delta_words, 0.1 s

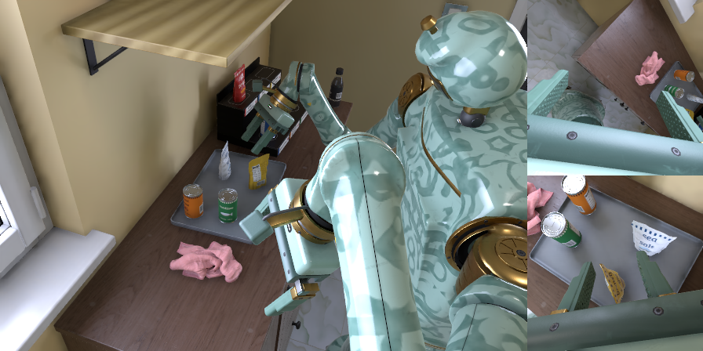R 5 659 946, -56 79 -26, -44 -1 90, 52. L 28 451 373, -38 90 21, -22 -31 93, 110. Base. Camera 1609, 3 63 78, 100 -5 0

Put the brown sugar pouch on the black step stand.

R right 13 down 2 near 9 tipnear 1 ccw 9 L right 0 B500500500
